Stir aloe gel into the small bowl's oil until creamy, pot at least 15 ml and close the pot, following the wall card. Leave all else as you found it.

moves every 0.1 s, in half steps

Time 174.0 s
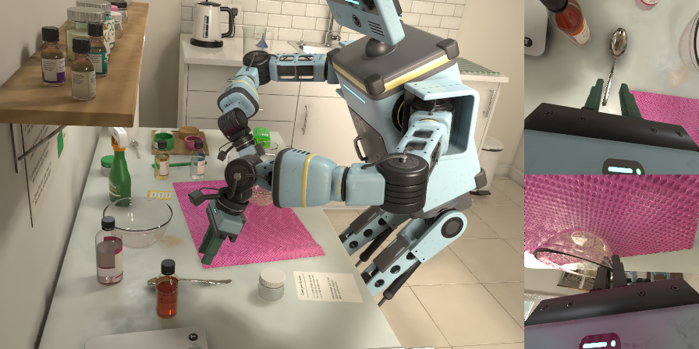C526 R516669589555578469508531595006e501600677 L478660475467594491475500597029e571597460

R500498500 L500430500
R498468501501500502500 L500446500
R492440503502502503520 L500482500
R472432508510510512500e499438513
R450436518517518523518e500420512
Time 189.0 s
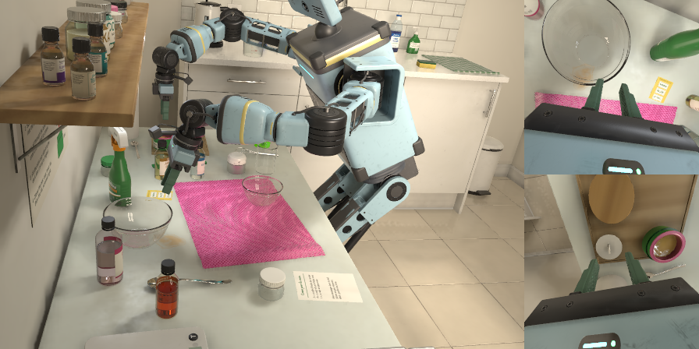C526 R420656687500600500524500403048e474576736 L447650532467594492477500597029e540594516

R499500506500514500497
R500500500500502500500
R500500500500500500497
hold
R500500500500500500497
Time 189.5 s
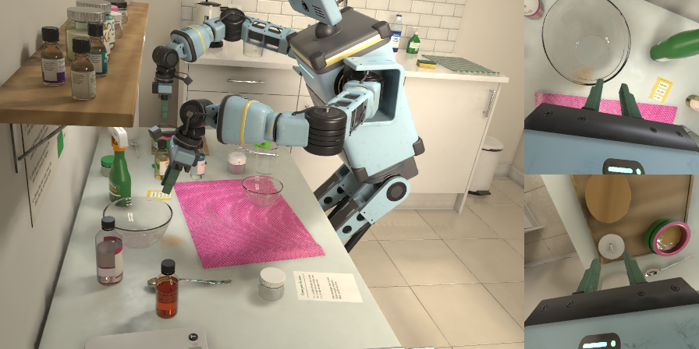C526 R420656688500600500517500402042e474576736 L447650532467594492477500597029e540594516

hold
R500500500500500500497
hold
R500500500500500500497
hold
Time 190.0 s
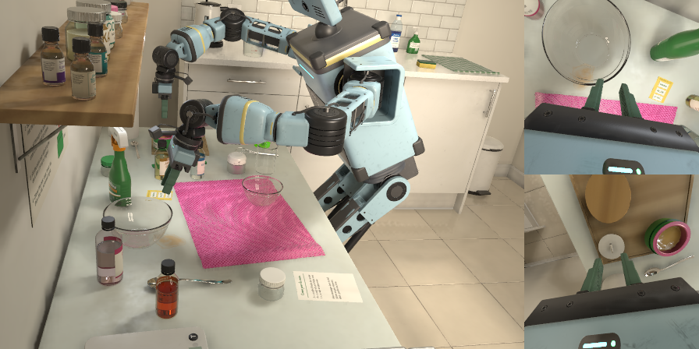C526 R420656688500600500517500401033e474576736 L447650532467594492477500597029e540594516

R500500500500500500497
hold
R500508500500500500496
R497536499
R496562500
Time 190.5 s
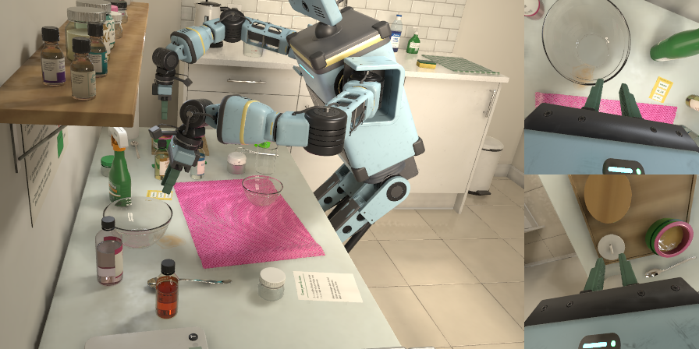C526 R420659688500600500517500401026e474578736 L447650532467594492477500597029e540594516

R497566502500498500500
R497554499
R499538498e497516488
R500526500
hold
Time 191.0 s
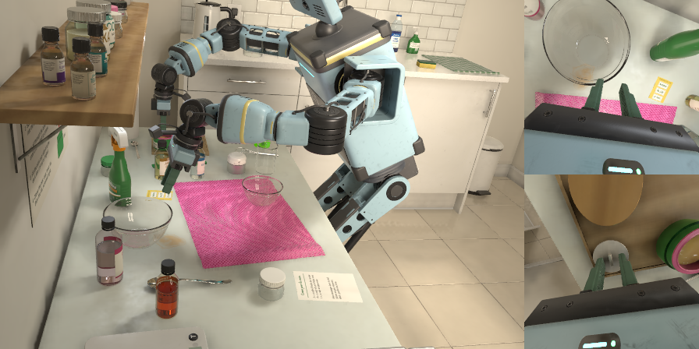C526 R419672688500600500518500402026e473585733 L447650532467594492477500597029e540593516

R501506502
R500500500
R500500500500500500496
hold
R500500500500500500496
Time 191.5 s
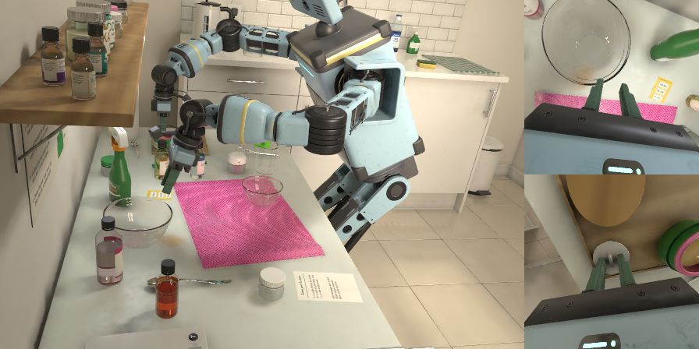C526 R419673688500600500518500402022e473585733 L447650532467594492477500597029e540594516

hold
R500500500500500500496
hold
R500500500500500500496
hold
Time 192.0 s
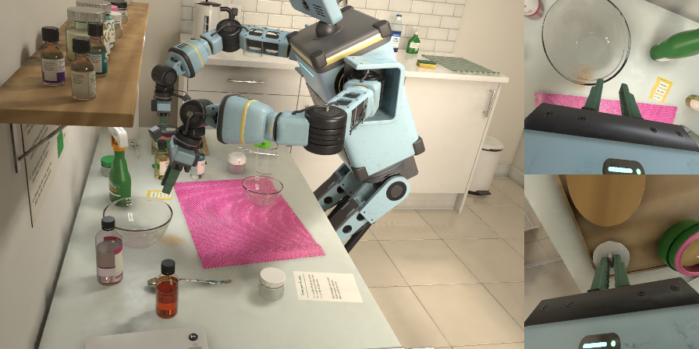C526 R419673688500600500518500402011e473585733 L447650532467594492477500597029e540594516

R500500500500500500497
hold
R500500500500500500497
hold
hold
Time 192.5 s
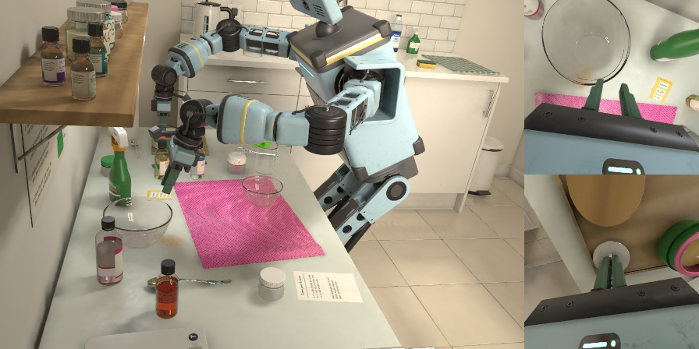C526 R419673688500600500518500402004e473585733 L447650532467594492477500597029e540594516

R500500500500500500505
hold
hold
hold
hold
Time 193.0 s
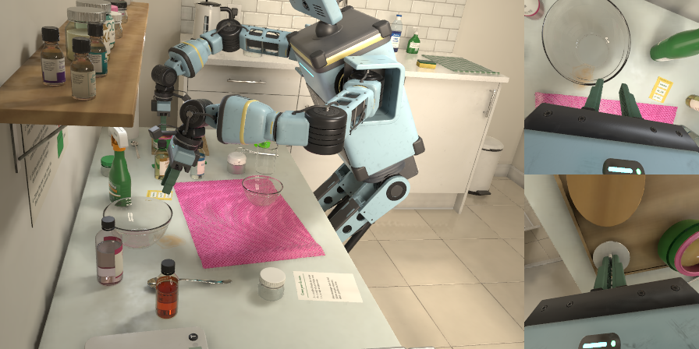C526 R419673688500600500518500402004e473585733 L447650532467594492477500597029e540594516

R500470500
R499438498
R498426485
R499436465
R495460437e489482450
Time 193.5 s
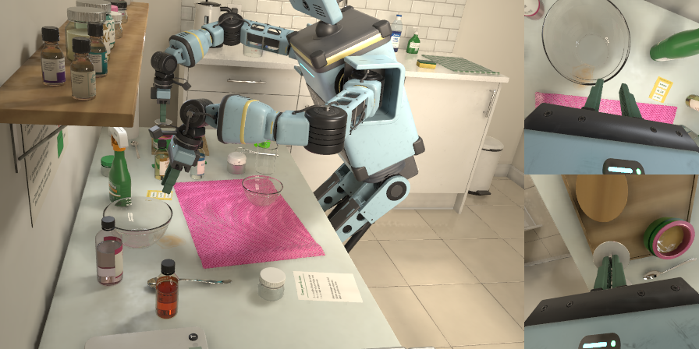C526 R419659685500600500518500402004e473579733 L447650532467594492477500597029e540594516

R492482420e488494432
R495498444
R497498481
R500500500
hold
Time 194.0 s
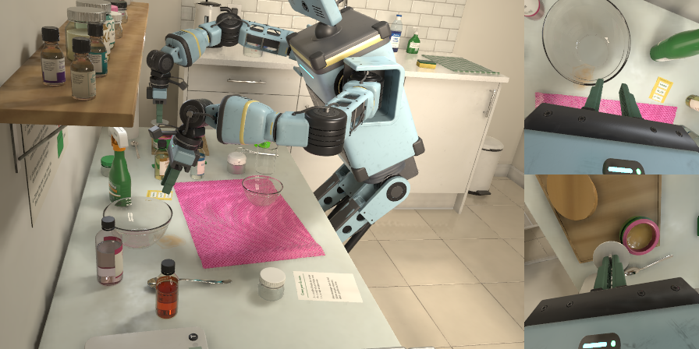C526 R418657674500600500518500402004e472578723 L447650532467594492477500597029e540594516

hold
hold
R510502475
R520504449
R525504442
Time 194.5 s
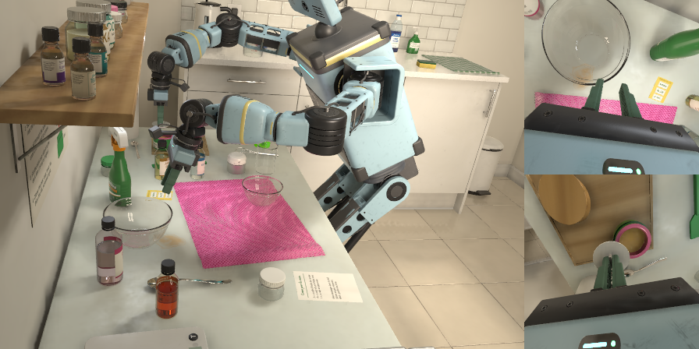C526 R420657668500600500518500402004e471579721 L447650532467594492477500597029e540594516

R521506451
R515508467
R509510480
R505512490e499500487
R503514493
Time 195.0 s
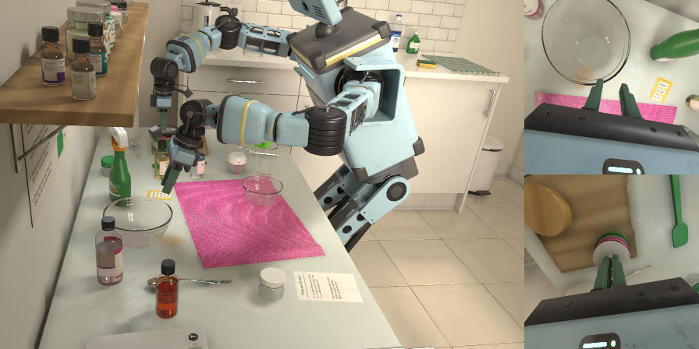C526 R424659660500600500518500402004e471580715 L447650532467594492477500597029e540594516

R501516497
R500520500
R498512501
R500504500
R500500500
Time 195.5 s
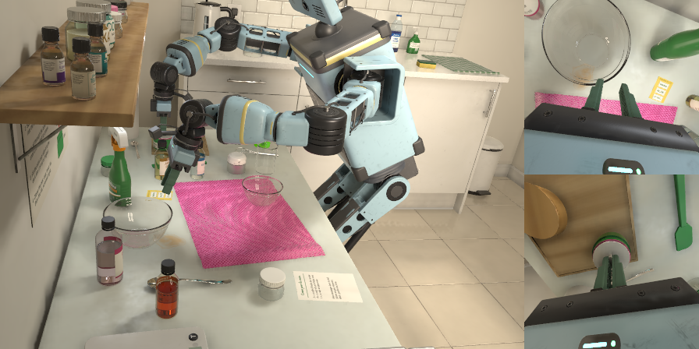C526 R424663659500600500518500402004e471581714 L447650532467594492477500597029e540594516

hold
R500500500500500500522 L500496507499502503511
L502474537498506511500
R500494500500498500517 L503452572496512519521
R502472503500488500500 L505450594496514524500
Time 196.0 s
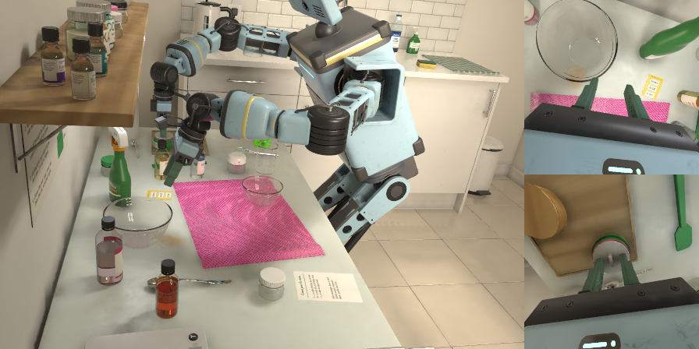C526 R424663659500600500519500402029e471581714 L447645540459591492481500598051e542593515

R503450505500472500507 L506466603497516525510
R504450507499452498500 L507480607500516526500e495502503
R505464508499436498507 L508490609500516526511e487502506
R508476512500430500500 L506494610499516524500
R510480515500428500507e503486524 L508496609501514523510
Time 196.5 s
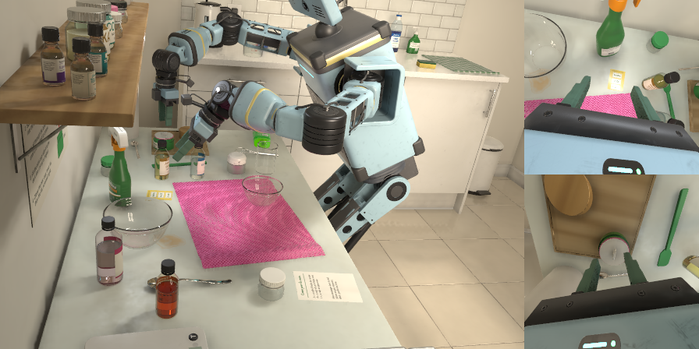C526 R426652662500600500561500421043e471577720 L448639569438578498496500600072e539594516

R510478515500426500500e504484526 L508494609502514525500
R513486517500426500507e504494528 L507496607500516526505
R515494519499428498500e504498528 L507498607502516525500
R514496522499428498507 L508496609503514524505
R515498524500426500500 L509494611503514524500
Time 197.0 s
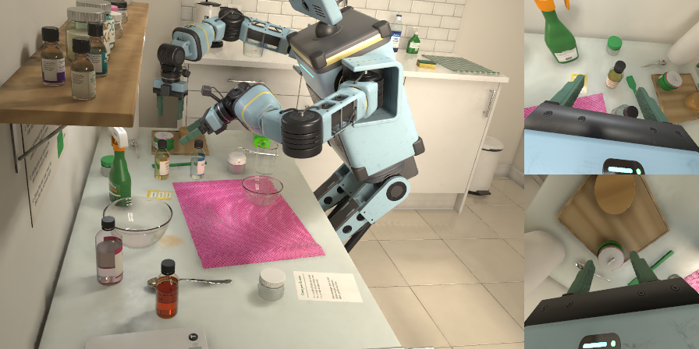C526 R429649666500600500596500472064e473575727 L450638596423563507509500600092e527601525

R518500524500426500508 L509494611504516526504
R518500524500428500500e508498531 L509496608506516525500e454538555
R518500524500428500507e508496531 L509498608506514525503e453536561
R518500524500426500500e508500531 L509500608504514526500e457542567
R518500524500426500506e508502531 L509510608506516525500e467550568
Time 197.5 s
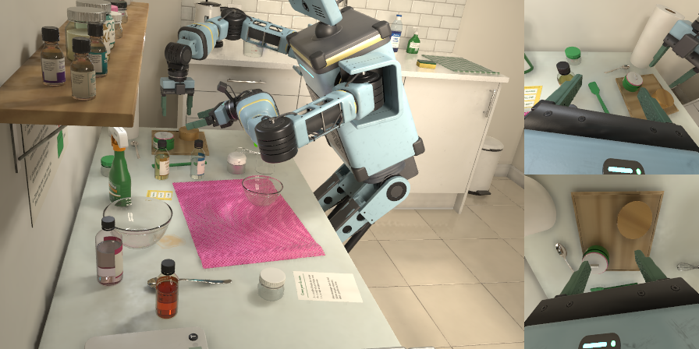C526 R433649673500600500591500540079e475575736 L452637627412543521523499597099e514613541

R516500525500428500500e509502530 L509524603506516525500e477556569
R517500523499428498500e509504530 L509534592507514522500e488558562
R517500523499426498500e509504530 L508524557504508514500e494536539
R518500524500426500503e510502527
R518502524500428500500e510504527
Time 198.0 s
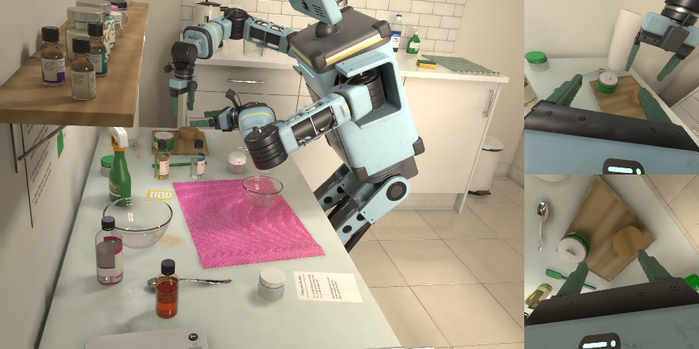C526 R438649680500600500537500593088e477576744 L454642649409526532534500594099e510623554

R517504523500428500500e509506525
R513508520500428500500e509508522
R512514519500426500500e507510519
R511520517500426500500e505510516
R510522512500428500500
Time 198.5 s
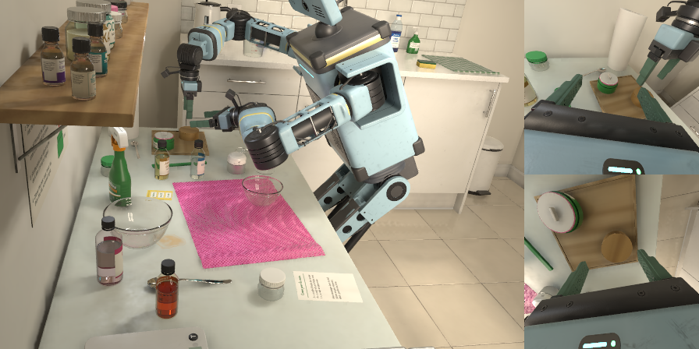C526 R442652686500600500469500595088e479578750 L454643649409526532534500594099e510623553

R509524511499428498500
R509524511499432498500
R504516507500458500500
hold
R500498500500498500500
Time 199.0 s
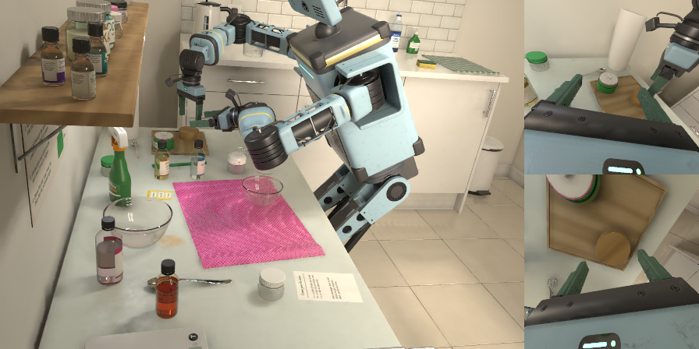C526 R444656688500600500430500572088e480581753 L454642649409526532534500594099e510623553

hold
hold
R498532501e498508497
R498560504e495520492
R499564506
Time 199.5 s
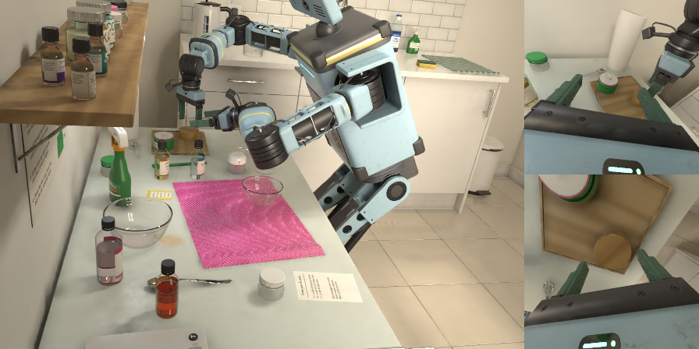C526 R443662688500600500430500571088e479583752 L454642649409526532534500594099e511623553

R499550503499500503500
R500536500
R500524500
R500512500
hold
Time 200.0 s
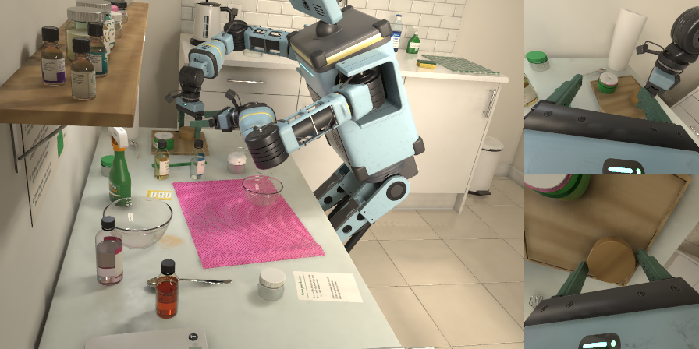C526 R443672689499600500430500571088e479588751 L454642649409526532534500594099e511623553

hold
R500500500500500500460
R500500500500500500460
R500500500500500500460
R500500500500500500490
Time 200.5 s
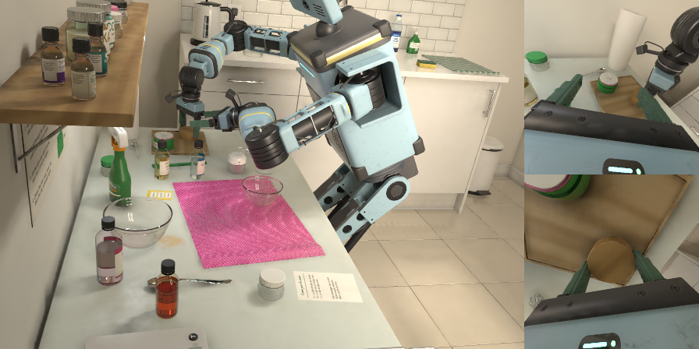C526 R443672689499600500430500571074e479588751 L454642649409526532534500594099e511623553

R500500500500500500490
R500500500500500500490
hold
hold
hold
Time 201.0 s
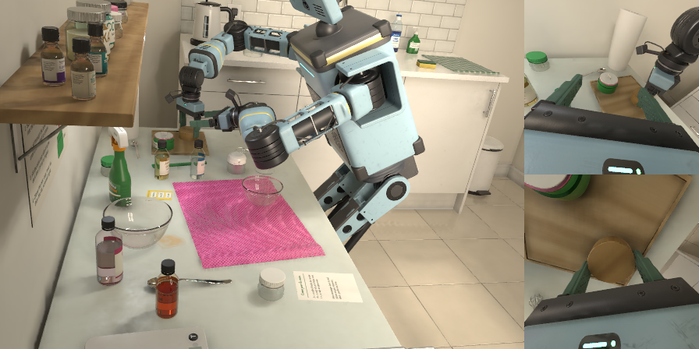C526 R443672689499600500430500571074e479588751 L454642649409526532534500594099e511623553

hold
R500472500
R499444498
R498432497
R493438493e500466496
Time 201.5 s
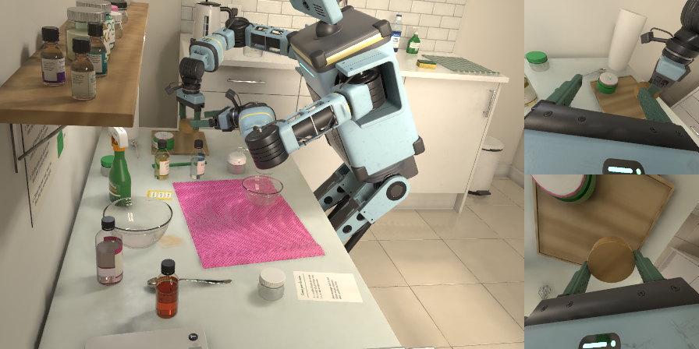C526 R443662688499600500430500571074e480584752 L454642649409526532534500594099e511623553

R477452475
R458466453
R446482442
R448496441
R468502464
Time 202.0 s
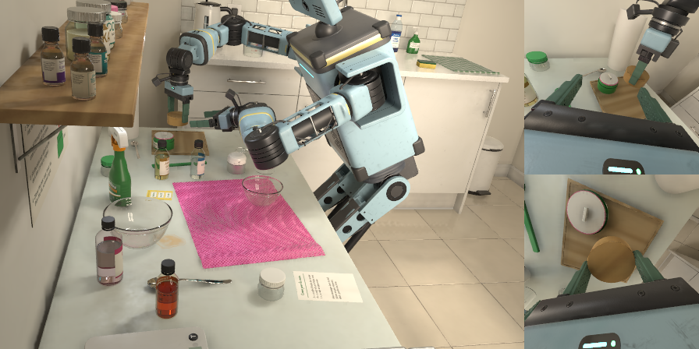C526 R433654676500600500430500571074e474582739 L454642649409526532534500594099e510623553

R487500487
hold
hold
R491502475
R481504451e485500443
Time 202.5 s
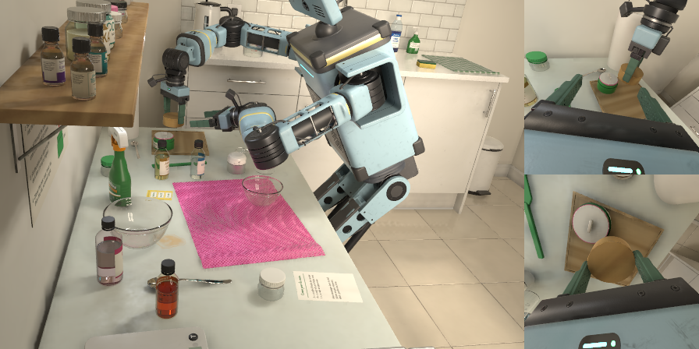C526 R430654673499600499430500572074e473582735 L454642649409526532534500594099e510623553

R478506443e485504436
R478504450
R485508465500500500500
R489508479
R494512487
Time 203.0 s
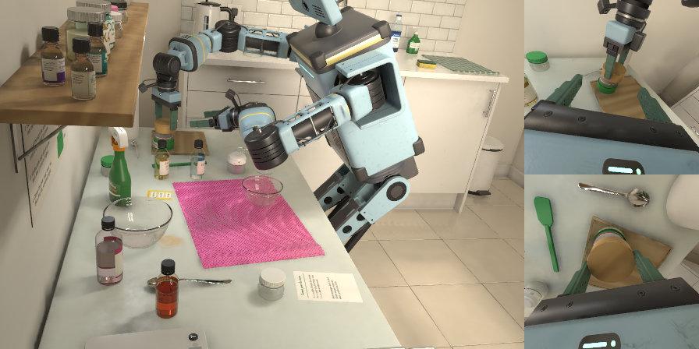C526 R425656661500600500430500571074e471585721 L454642649409526532534500594099e510623553

R496512490
R498514494
R499516498
R501522502
R501526502
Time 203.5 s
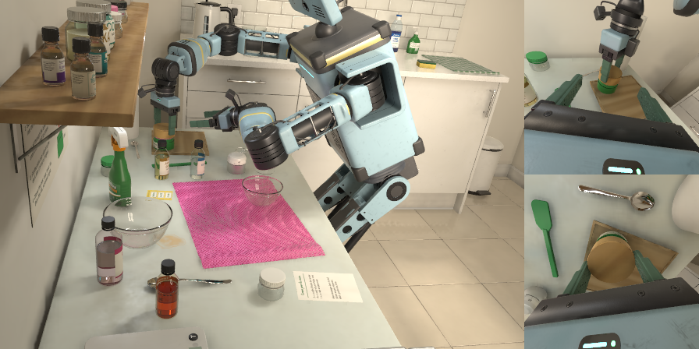C526 R425661660500600500430500571074e471588719 L454642649409526532534500594099e510623553

R500518500
R500506500
hold
hold
hold
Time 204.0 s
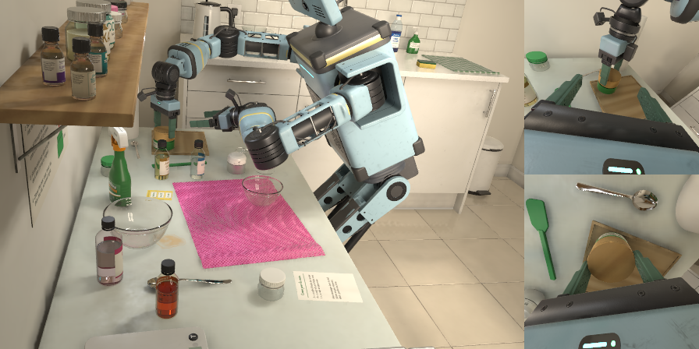C526 R425663660500600500430500571074e471589719 L454642649409526532534500594099e510623553

hold
hold
hold
hold
hold
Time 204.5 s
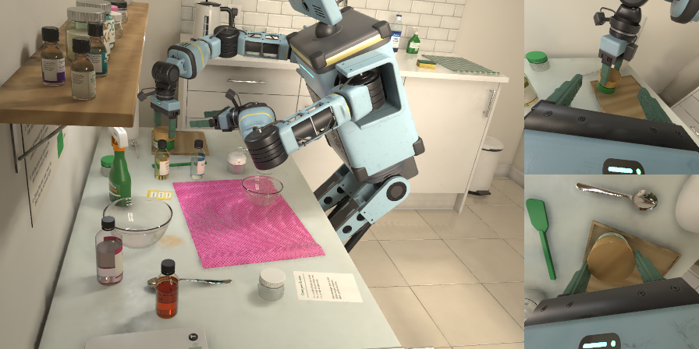C526 R425663660500600500430500571074e470589719 L454642649409526532534500594099e510623553

R500504500
R500506500500504500500
R500506500500532500500
R501506502500564500500
R501508502500578500500
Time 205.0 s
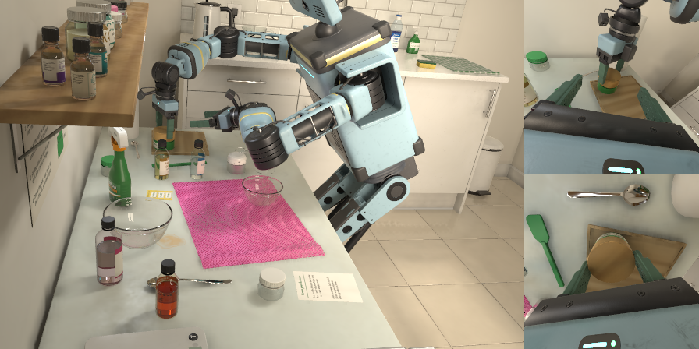C526 R425663660499600500449500586074e470589719 L454642649409526532534500594099e510623553

R501508502500580500500
R501508502500580500500
R501508502500582500500
R501508502500582500500
R501508502500580500500
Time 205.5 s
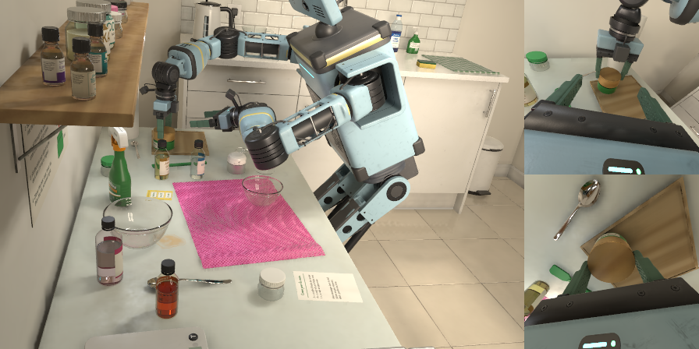C526 R425663660499600500521500598074e471590719 L455642649409526532534500594099e510623553

R501508502500580500500
R501506502500582500500
R501508502500582500500
R501508502500580500500
R501506502500580500500
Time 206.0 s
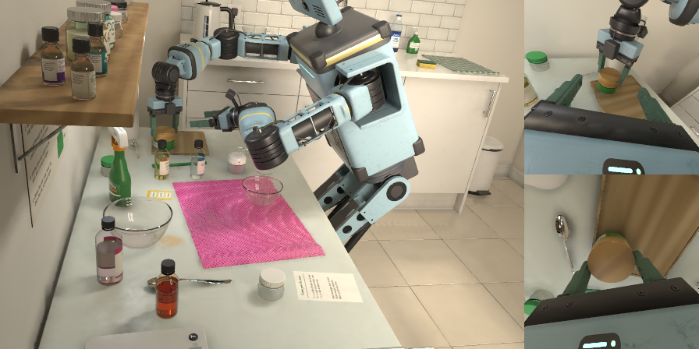C526 R425663660499600500582501557074e471591720 L454642649409526532534500594099e510623553

R502506499500580500500
R502506499500580500500
R502508499500580500500
R502508499500580500500
R502508499500582500500
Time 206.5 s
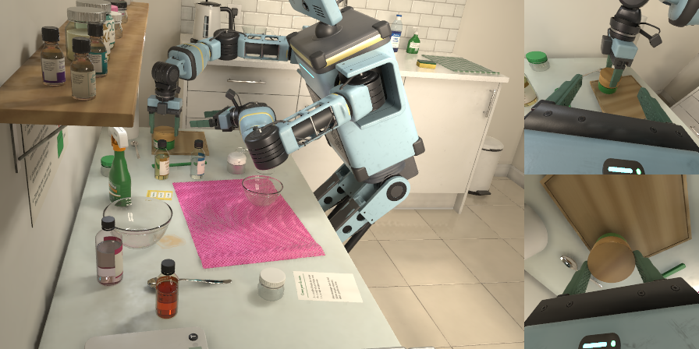C526 R425663660499600500599501485074e471592720 L455642649409526532534500594099e510623553

R502506499500582500500
R503508498500580500500
R502508496500580500500
R502506496500580500500
R502506496500580500500
